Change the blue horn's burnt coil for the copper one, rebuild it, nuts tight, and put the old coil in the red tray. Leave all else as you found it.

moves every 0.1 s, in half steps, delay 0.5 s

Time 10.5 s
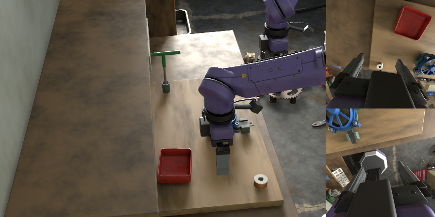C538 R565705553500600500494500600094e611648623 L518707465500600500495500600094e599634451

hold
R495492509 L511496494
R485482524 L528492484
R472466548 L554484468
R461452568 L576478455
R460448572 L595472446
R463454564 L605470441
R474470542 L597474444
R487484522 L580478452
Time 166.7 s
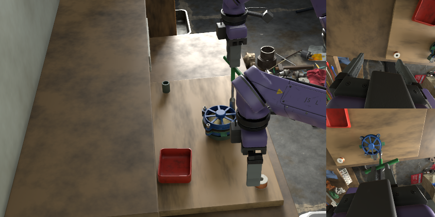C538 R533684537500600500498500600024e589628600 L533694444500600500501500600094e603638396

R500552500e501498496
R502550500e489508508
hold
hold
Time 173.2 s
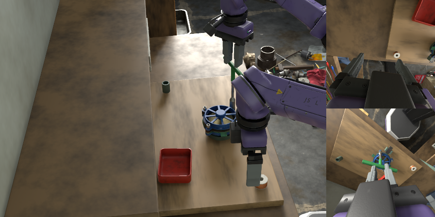C538 R533685537500600500569500427024e567655610 L533694444500600500501500600094e603638396

R500498500502638500500e538452484
R502498500502638500500
R502500500502636500500
R500500500500636500500e542454475
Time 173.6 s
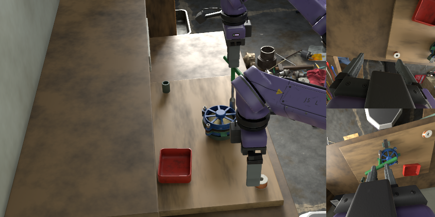C538 R533684537500600500491500400024e573646609 L533694444500600500501500600094e603638396

R500500500500636500500
R500498500500638500500e541458469
R500498500500638500500e530470476
R500500500500638500500e516484487
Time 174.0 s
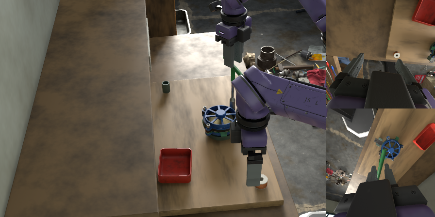C538 R533684537500600500420500440024e579638606 L533694444500600500501500600094e603638396

R500500500500638500500e505496495
R500502502502638500500e502498498
R500500502502638500500e502500500
R500498500500638500500e502498500
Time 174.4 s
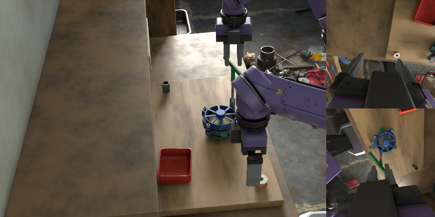C538 R533684537501600500402501518024e587630601 L533694444500600500501500600094e603638396

R500498500500638500500e499504504
R500500500500638500500e497504505
R500500500500638500500e497504505
R500500500500638500500e507494496
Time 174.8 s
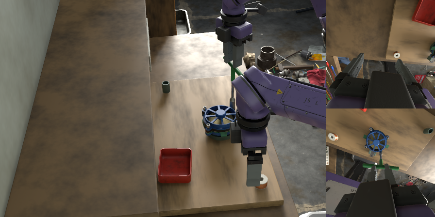C538 R533685537500600500448500585024e589628600 L533694444500600500501500600094e603638396

R500500500500638500500e522480479
R502516500500614500500
R500542500500570500500
R500554500
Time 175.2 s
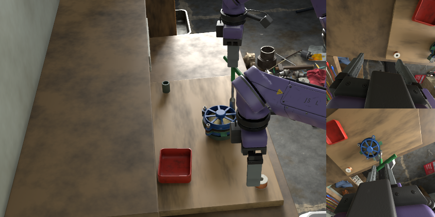C538 R533684537500600500529500596024e589628600 L533694444500600500501500600094e603638396

R500540500
hold
hold
R502498500
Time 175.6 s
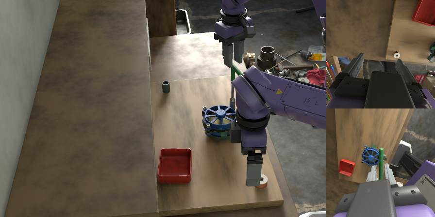C538 R533685537500600500589500545024e592625597 L533694444500600500501500600094e603638396

hold
R498500500500500500476
Re495504505
R500500500
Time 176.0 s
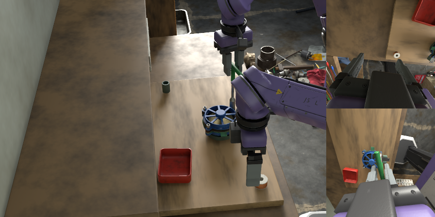C538 R533692537500600500594500534024e592625596 L533694444500600500501500600094e603638396

hold
R500500500500476500500
R500500500500432500500
R500500500500390500500e463538538
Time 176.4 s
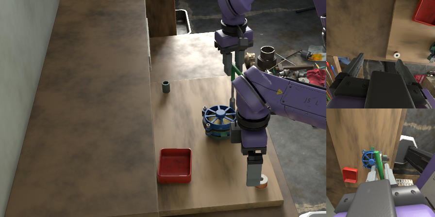C538 R533692537500600500594500534018e592625596 L533694444500600500501500600094e603638396

R500500502498370500500
R500500502498366500500e454552544
R500500502498366500500
R500500500500364500500e457550529
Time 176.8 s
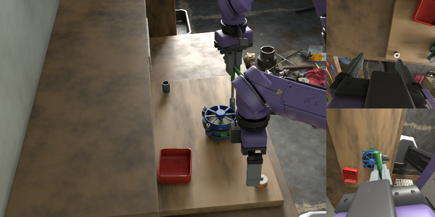C538 R533692537500600500593500536011e591626597 L533694444500600500501500600094e603638396

R498500498500364500500
R498500498500364500500e462550522
R500500500498364500500
R500500500498364500500e465552519
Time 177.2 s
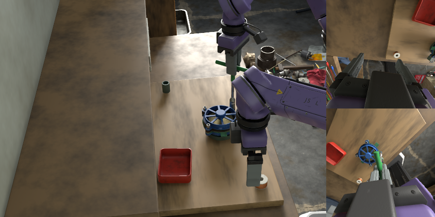C538 R533692537500600500547500588011e584633604 L533694444500600500501500600094e603638396

R500500500498364500500
R500500498498366500500e465552511
R500500498498366500500
R500500498498366500500e469552506
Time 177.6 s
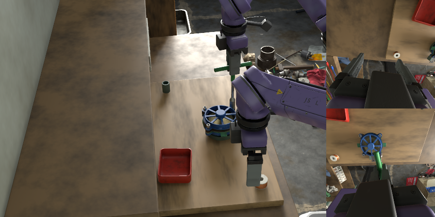C538 R533692537501600501467499594011e577641608 L533694444500600500501500600094e603638396

R500500498498364498500
R500500498498364498500e470554502
R502500498498364498500
R502500500498364500500e473554499
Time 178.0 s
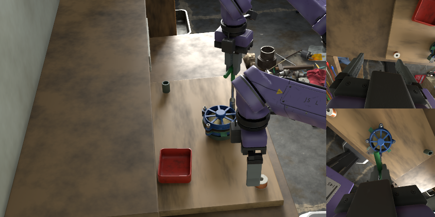C538 R533692537500600501408500540011e571649610 L533694444500600500501500600094e603638396

R502500500498364500500
R502500500498364498500
R502500498498366498500e485532495
R502500498498366498500e491518498
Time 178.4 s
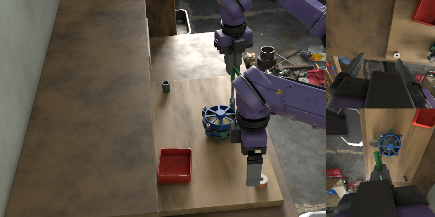C538 R533692537500600501408501460011e566657611 L533694444500600500501500600094e603638396

R502500500500366500500e496508499
R502500500500364500500e500500500
R500500500500364500500e500502502
R500500500500364498500e500500500
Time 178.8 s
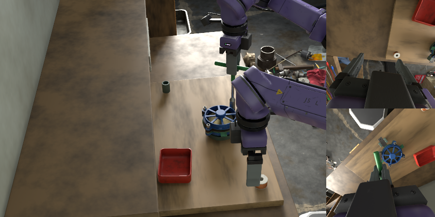C538 R533692537499600501467500406011e562666610 L533694444500600500501500600094e603638396

R500500500500364498500e500502502
R500500500500388500500
R500500500500432500500
hold
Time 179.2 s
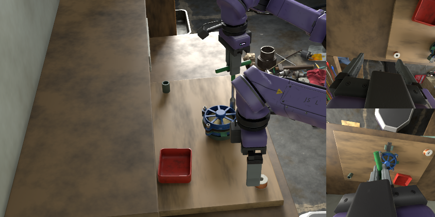C538 R533692537499600500546501411011e561668610 L533694444500600500501500600094e603638396

hold
hold
R502480500
R501462504e512464500 L499500504500498500460
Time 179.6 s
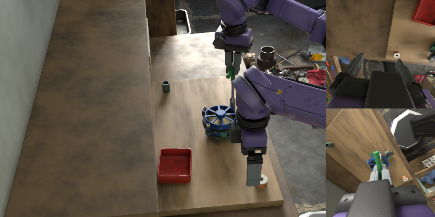C538 R533692537500600500596500471011e561669610 L533694444500600500501500600094e603638396

R496454523e525458513 L494506520500494500460e485498507
R492464551e539466533 L490510543500486500460e466498513
R485486587e548492556 L480518573500476500460e442500524
R480502614 L471524600500468500467e424498540
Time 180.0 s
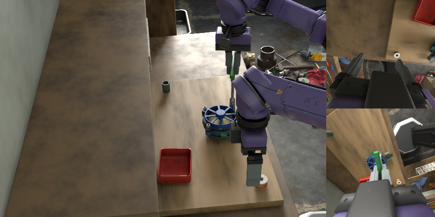C538 R533692537500600500599500483011e560669610 L533694444500600500501500600094e603638396

R477514629 L464530615500462500500e418486561
R475518631 L463532622500460500500e425476582
R477518631 L463532624502458502500e434470599
R479518631 L465534623502458502500e440474606
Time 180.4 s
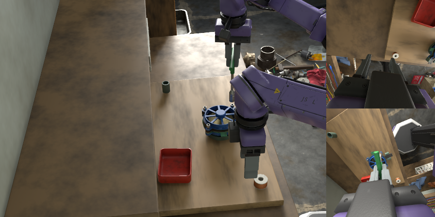C538 R533686540500600500598500483011e563664612 L533695446500600500497500600054e600637398

R479516629 L463534624502458502500e443482611
R479516622 L463534624502458502500e445492615
R482514604 L463532624502458502500e455496623
R485510578 L463532624502458502500
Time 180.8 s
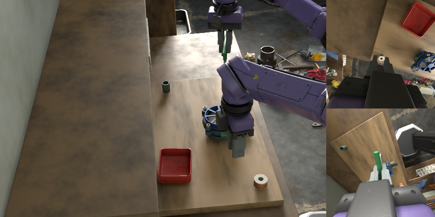C538 R529687561500600499598500483011e573667623 L527700465501600499476501597021e587635407

R493504544 L463532620500458502500
R496500519 L465532611500460502500
L474536583500468502500
R500498500 L484540552502476502500
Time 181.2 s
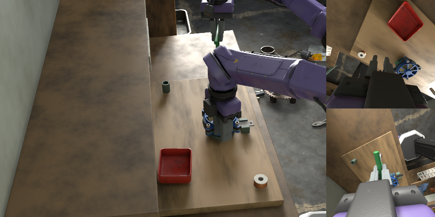C538 R525690584500600499598500483011e582673632 L521706486501600499453501588021e576632427

R502498498 L493530524
hold
hold
hold
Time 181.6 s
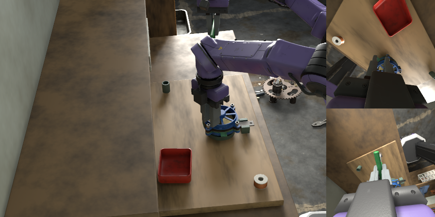C538 R523692594500600500598500483011e586675634 L514712507501600499432501574021e570633449

hold
hold
L502514498500500502500e495504495
L504528497e493506497
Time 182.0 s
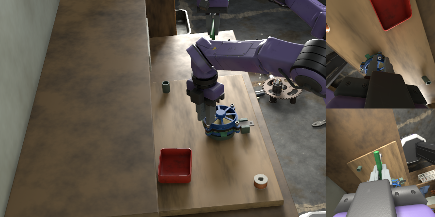C538 R523692594500600500598500483011e586675634 L512717514501600500425501566021e567636456

L504538497e492508500
L502532498e493508504
L502522500e494506501
Le496504501
hold
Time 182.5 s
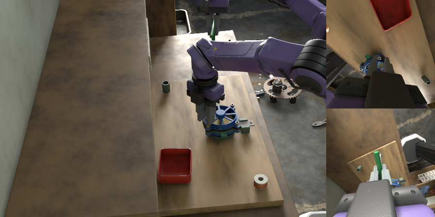C538 R523692594500600500598500483011e586675634 L512718514500600500425500566021e567636456

hold
L500498500500500500479
hold
hold
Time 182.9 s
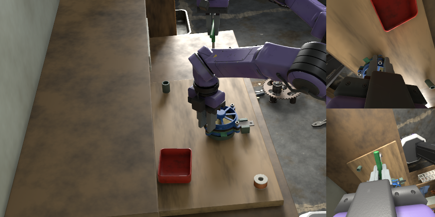C538 R523692594500600500598500483011e586676634 L513723514500600500425500566021e566638456

hold
L500500498500498500500
L500498498500492500500
L500494498500484500500
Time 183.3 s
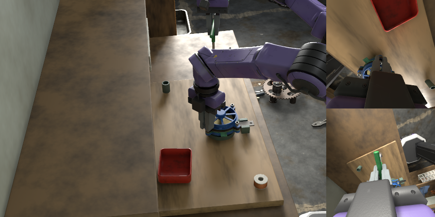C538 R523692594500600500598500483011e586675634 L513723514500600500425500566009e566638456

L502486500500482500500
L502480500498486500500
L502484500498492500500
hold
